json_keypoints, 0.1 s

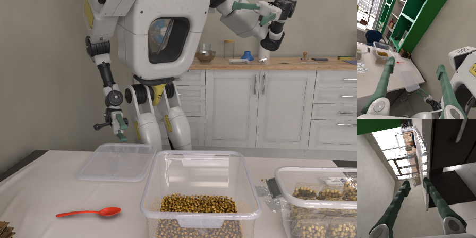R 110 -300 41, 95 -31 -3, -3 1 -100, 39. L 415 97 511, 12 -99 -7, -90 -14 42, 124. Camera 1242 -904 482, -75 59 -29, 62 78 -1
{"right": {"points": [-3.6, -262.5, 44.5, 111.3, -300.3, 69.9, 109.5, -299.6, 11.3]}, "left": {"points": [400.7, 215.7, 519.3, 350.1, 87.1, 541.1, 479.6, 106.6, 481.2]}}

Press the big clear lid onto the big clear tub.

{"right": {"points": [-2.0, -266.5, 15.4, 113.0, -300.9, 46.2, 113.0, -300.8, -15.5]}, "left": {"points": [401.0, 215.5, 519.2, 350.4, 86.9, 541.0, 479.9, 106.4, 481.1]}}
